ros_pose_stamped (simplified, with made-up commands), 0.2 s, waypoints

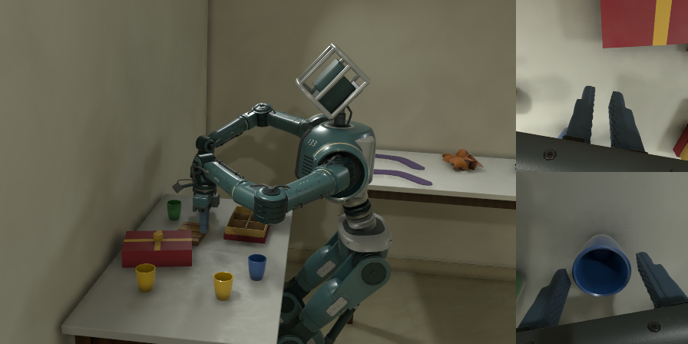R 506 -242 71, 0 -1 -100, -80 -60 0, 71. L 457 231 137, 0 0 -100, -14 -99 0, 17. Base. Camera 298 1765 829, 0 -95 -31, -100 -1 5
right_pose: {position: {x: 0.5055, y: -0.2422, z: 0.0711}, orientation: {x: 0.894, y: -0.447, z: 0.003, w: 0.004}}
right_gripper: {position: 0.0710}
left_pose: {position: {x: 0.4570, y: 0.2305, z: 0.1371}, orientation: {x: -0.998, y: 0.070, z: 0.000, w: 0.000}}
left_gripper: {position: 0.0168}
base: {forward: 0.0000, left: 0.0000, turn_left: 0.000}

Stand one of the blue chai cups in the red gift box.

right_pose: {position: {x: 0.5055, y: -0.2422, z: 0.0611}, orientation: {x: 0.895, y: -0.447, z: 0.004, w: 0.004}}
left_pose: {position: {x: 0.4562, y: 0.2311, z: 0.1366}, orientation: {x: -0.998, y: 0.070, z: 0.000, w: -0.002}}
